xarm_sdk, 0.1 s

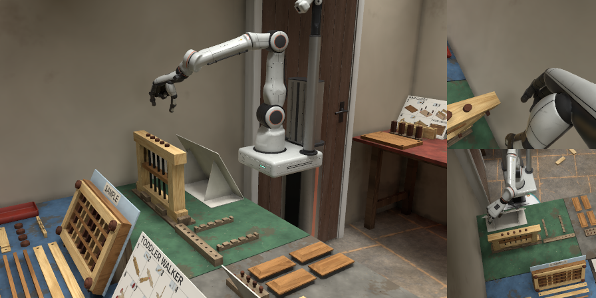R 527 -256 1218, 0 -26 -97, 51 -83 23, 52, tips 21 16 176, 21 117 178, 9 62 106, -14 57 93, -30 56 85. Base. Camera 1351 1583 1595, -52 -81 -29, -84 54 0
arm.set_servo_cartesian([527.4, -256.5, 1217.6, 166.8, 7.5, 29.6])
arm.set_gripper_position(326)
arm.move_thumb(21.0, 15.8, 176.4)
arm.move_index(21.2, 116.9, 177.6)
arm.move_middle(8.6, 61.9, 105.8)
arm.move_ring(-13.7, 57.4, 93.5)
arm.move_little(-30.0, 55.8, 84.7)
base.move(0.0, 0.0, 0.0)

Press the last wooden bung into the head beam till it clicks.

finish()
